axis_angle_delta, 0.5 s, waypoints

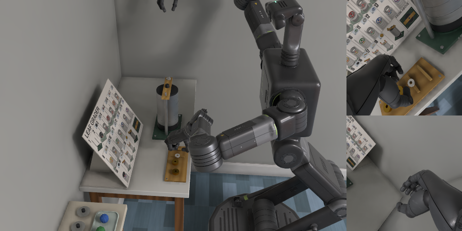R 508 -497 484, 0 0 -100, 95 30 0, 27, tips 15 26 124, 21 68 126, 4 68 125, -12 68 121, -28 70 109. L 424 44 49, 0 0 -100, -97 25 0, 20, tips 17 -22 107, 17 -71 107, 6 -44 74, -9 -40 66, -21 -39 59. Base. Camera 343 1272 1132, 7 -81 -59, -100 -8 0

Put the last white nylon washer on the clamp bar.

right position: 0.0 -0.1 0.0; gripper: 2.8; index: 0.0 0.1 0.0; middle: 0.0 0.0 0.0; ring: 0.0 0.0 0.0; little: 0.0 0.0 0.0
left position: 0.2 0.2 -3.1; gripper: 2.0; thumb: 0.0 0.1 -0.1; index: 0.0 0.0 0.0; middle: 0.0 0.0 0.0; ring: 0.0 0.0 0.0; little: 0.0 0.0 -0.1
base: 0.0 0.0 0.0
